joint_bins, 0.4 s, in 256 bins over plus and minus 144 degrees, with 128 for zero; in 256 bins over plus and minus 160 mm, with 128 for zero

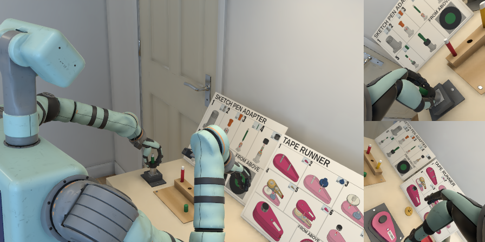R joints 43 13 -12 116 72 -151 91, 499 -132 225, 0 0 -100, 100 0 0, 81, tips 13 -10 103, 18 89 104, 3 90 105. L joints 66 61 -78 67 85 -38 33, 625 367 68, -1 1 -100, -100 10 1, 22, tips 14 -22 104, 20 -57 105, 5 -57 105. Torso joints 280. Camera -273 -811 851, 61 69 -38, 75 -66 0

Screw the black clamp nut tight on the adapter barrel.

128 128 128 128 128 128 128 255 128 128 128 128 128 128 128 128 128 124 119 146 107 161 107 69 23 127 130 129 128 127 128 128 127 128 128
